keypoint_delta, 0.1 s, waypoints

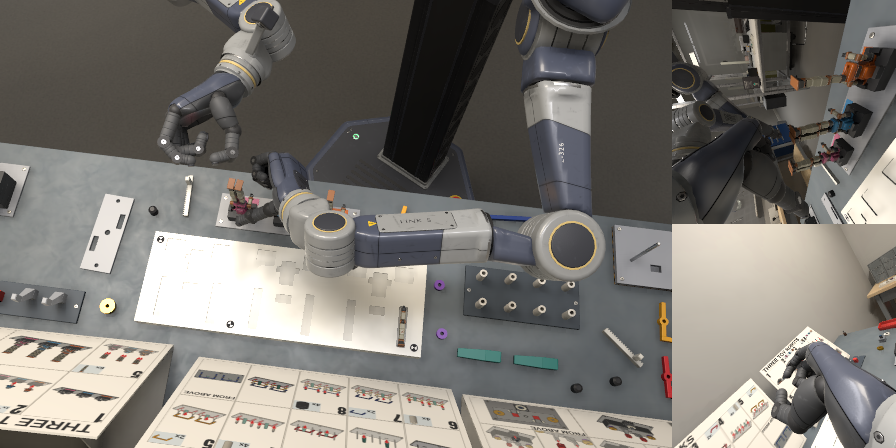R -155 696 339, 14 18 -97, -95 -25 -19, 8, tips 18 31 107, 18 63 108, 7 44 74, -10 40 66, -22 39 60. L -110 867 390, -76 62 18, -26 -4 -96, 71, tips 15 12 123, 15 -104 124, 7 -44 74, -10 -40 66, -21 -39 60. Base. Camera 1006, 2 93 36, 100 -2 0

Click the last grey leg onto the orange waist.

R491491507498499500506502501t500500500i500500500m500500500r500500500l500500500 L492486491505501516497499485t500489501i500512501m500500499r500500499l499499499 B500501500
